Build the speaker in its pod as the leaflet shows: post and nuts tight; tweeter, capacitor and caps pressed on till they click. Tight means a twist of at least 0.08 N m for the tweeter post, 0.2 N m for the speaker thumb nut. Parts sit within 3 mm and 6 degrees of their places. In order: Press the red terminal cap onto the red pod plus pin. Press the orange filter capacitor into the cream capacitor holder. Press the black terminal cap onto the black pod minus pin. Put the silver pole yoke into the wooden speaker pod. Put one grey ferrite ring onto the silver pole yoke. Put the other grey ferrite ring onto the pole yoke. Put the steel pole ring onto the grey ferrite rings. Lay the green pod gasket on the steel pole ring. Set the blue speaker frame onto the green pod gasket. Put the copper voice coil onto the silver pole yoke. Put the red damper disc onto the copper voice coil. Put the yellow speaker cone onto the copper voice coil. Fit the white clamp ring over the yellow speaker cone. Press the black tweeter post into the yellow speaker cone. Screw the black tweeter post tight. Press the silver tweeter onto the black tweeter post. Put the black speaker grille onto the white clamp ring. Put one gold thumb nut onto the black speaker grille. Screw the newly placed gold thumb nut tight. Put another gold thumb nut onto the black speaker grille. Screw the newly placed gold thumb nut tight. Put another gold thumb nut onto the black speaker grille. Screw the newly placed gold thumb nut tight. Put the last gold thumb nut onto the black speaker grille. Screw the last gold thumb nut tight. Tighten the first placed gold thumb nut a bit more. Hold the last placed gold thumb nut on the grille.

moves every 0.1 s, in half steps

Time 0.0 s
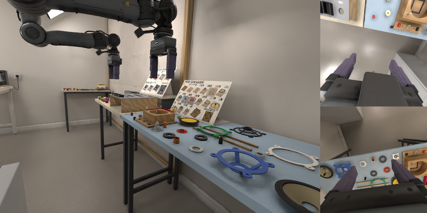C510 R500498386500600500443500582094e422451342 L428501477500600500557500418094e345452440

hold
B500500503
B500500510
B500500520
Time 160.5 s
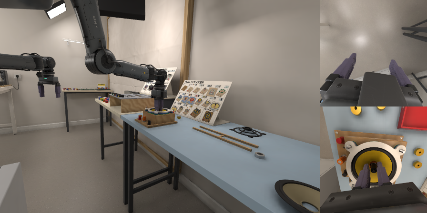C510 R498547470501600500557500582023e438484403 L320535486500600500600500500094e304486397

R500500500500396500500
R500500500500396502500
R502500500500396502500
R502500502500394500500
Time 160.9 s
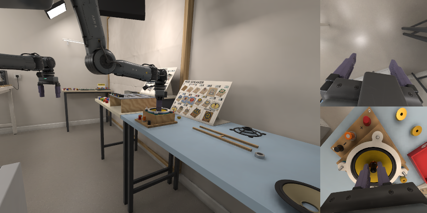C510 R498547470501600500479500598023e439484402 L320535486500600500600500500094e304486397

R500500500500394500500
R498500498500396500500
R500500500500396502500e517496505
R500500500500396502500
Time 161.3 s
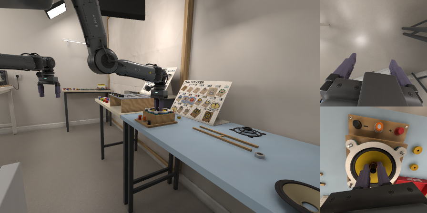C510 R498547470501600500414501551023e441484402 L320535486500600500600500500094e304486397

R502498500500396500500
R500500500500396500500
R500500502500396500500
R502500502500396500500
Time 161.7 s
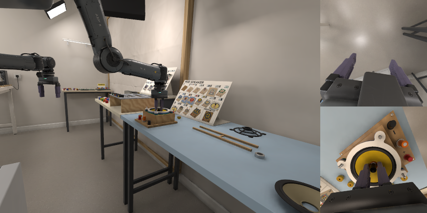C510 R498547470501600500404501472023e446483403 L320535486500600500600500500094e304486397

R500500500500396502500
R500500500500396502500
R500500500500394500500e536488502
R500500498500396500500e518494501
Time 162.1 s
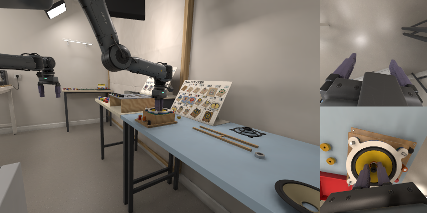C510 R498547470501600500455501411023e454480404 L320535486500600500600500500094e304486397

R500500500498396500500e504498503
R498500502500396500500e498500502
R500500500500396500500e504498501
R500500498500394500500e504498501
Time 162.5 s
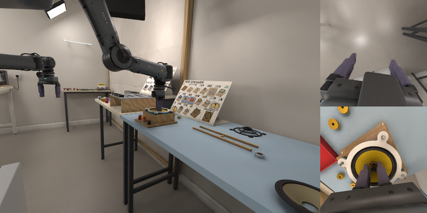C510 R498547470500600500524500403023e455480404 L320535486500600500600500500094e304486397

R500500500500394500500e500500500
R500500502500394500500e498500500
R500500500500394500500e498500500
R500500500500400500477e511496498
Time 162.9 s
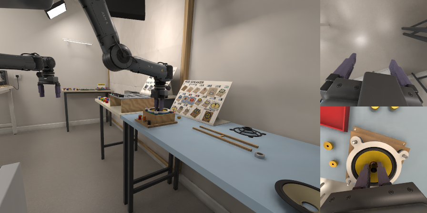C510 R498547470500600500592500460023e455480404 L320535486500600500600500500094e304486397

R500500500500430500500
R502500498500462500500
R500500500500482500500
hold
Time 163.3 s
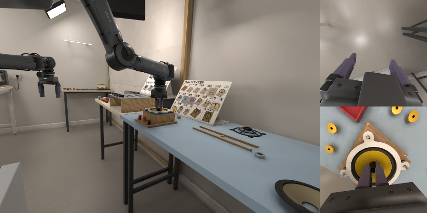C510 R498547470500600500599500487015e458478403 L320535486500600500600500500094e304486397

hold
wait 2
R500500500500546500500
R500500500500592500500e455518505
R498500500500604500500
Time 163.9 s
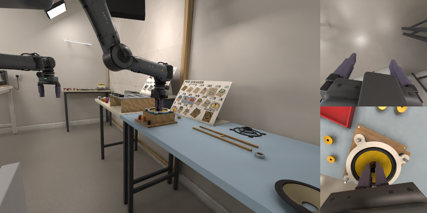C510 R498547470500600500589500454015e454480404 L320535486500600500600500500094e304486397

R498502500500606500500
R498502500500606500500
R498502500500606500500
R498502500500606500500
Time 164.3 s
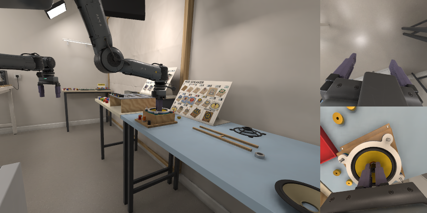C510 R498547470501600500527500404015e446483403 L320535486500600500600500500094e304486397

R498502500502606500500
R498502500502606500500
R498502502500606500500
R498502502500606500500
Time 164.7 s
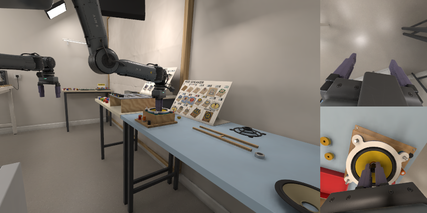C510 R498547470501600500448500414015e441484402 L320535486500600500600500500094e304486397

R498502500502606500500
R500502502502606500500
R500502502500606500500
R500502502500606500500
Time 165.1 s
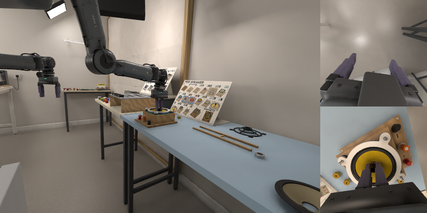C510 R498547470501600500402500479015e439484402 L320535486500600500600500500094e304486397

R500502502502606500500
R500502502502606500500
R500502502502606500500
R500502502500606500500
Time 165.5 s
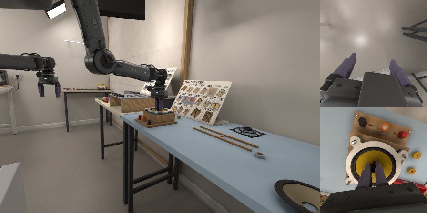C510 R498547470500600500418500558015e438484403 L320535486500600500600500500094e304486397

R500502502500606500500
R500502500502606500500
R500502500502606500500e501494529
R500502500500604500500
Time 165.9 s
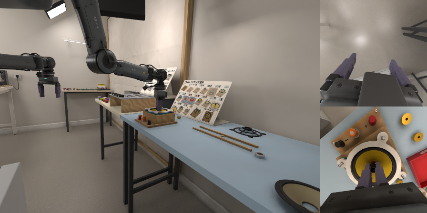C510 R498547470500600500486500599015e438483408 L320535486500600500600500500094e304486397

R500502500500604500500
R500502500500606500500
R500502500500606500500
R500502500500606500500
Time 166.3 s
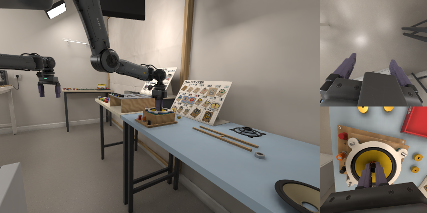C510 R498547470500600500563500578015e439481415 L320535486500600500600500500094e304486397

R498502500500606500500e493490529
R498502500500604500500e495496507
R498502500500604500500e498500500
R498502500500606500500e500502498
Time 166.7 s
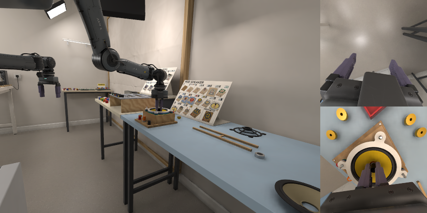C510 R498548470500600500600500507015e438480419 L320535486500600500600500500094e304486397

R498502500500606500500e500502498
R498502500500604500500e498500498
R498502500500604500500e497498504
R498502500500606500500e497498506
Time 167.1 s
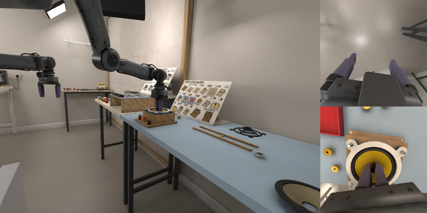C510 R498548470500600500574500432015e438480419 L320535486500600500600500500094e304486397

R498502500500600500510e496498510
R498502500500570500508
R498502500500540500500
R498500500500518500500
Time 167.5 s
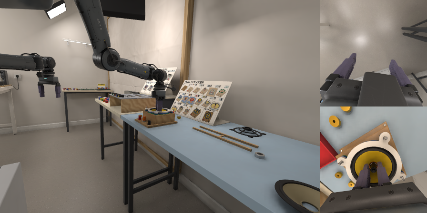C510 R498548469500600500526500404025e437479422 L320535486500600500600500500094e304486397

hold
R502500500
hold
hold
